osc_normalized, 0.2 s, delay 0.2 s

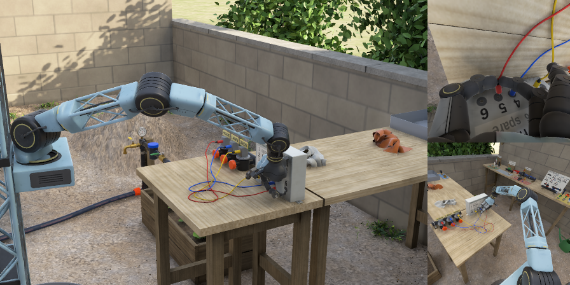R 896 -228 37, 10 40 -91, -25 90 37, 2, tips 0 -15 158, 30 105 171, 0 10 161, -30 104 172. Camera 84 -1986 883, 30 90 -32, 95 -32 0

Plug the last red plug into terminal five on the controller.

[0.028, 0.002, 0.002, 0.000, 0.000, 0.000, 1.00, 0.000, 0.000, 0.000, 0.000, 0.000, 0.000, 0.000, 0.000, 0.000, 0.000, 0.000, 0.000]
